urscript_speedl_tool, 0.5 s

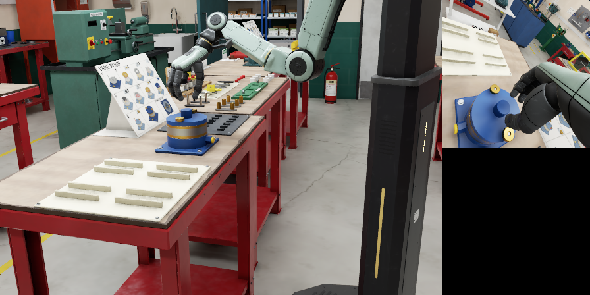R -122 316 1597, -5 100 -3, -88 -6 -47, 37, tips 19 28 149, 31 85 150, 8 84 150, -13 48 80. Base. Camera 490, -1 30 95, 100 2 0

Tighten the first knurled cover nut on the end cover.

speedl(in_tool([-0.060, -0.062, 0.077, 0.00, 0.00, 0.00]), a=5)
rq_move(172)
set_thumb([0.000, 0.000, 0.000])
set_index([0.000, 0.000, 0.000])
set_middle([0.000, 0.000, 0.000])
set_ring([0.000, 0.000, 0.000])
set_base([0.000, 0.000, 0.000])
